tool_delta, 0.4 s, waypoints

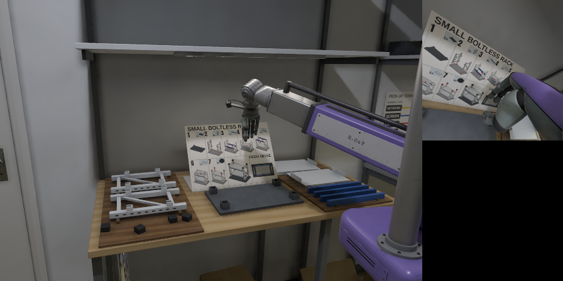R 146 293 1203, 0 100 0, 9 0 100, 27, tips 15 27 122, 21 68 123, 4 69 123, -12 69 120, -28 71 108. Base. Camera 544, 0 25 97, 100 -1 0

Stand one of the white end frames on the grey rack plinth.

R500500499500500500501t500500500i500500500m500499500r500500500 B493525500
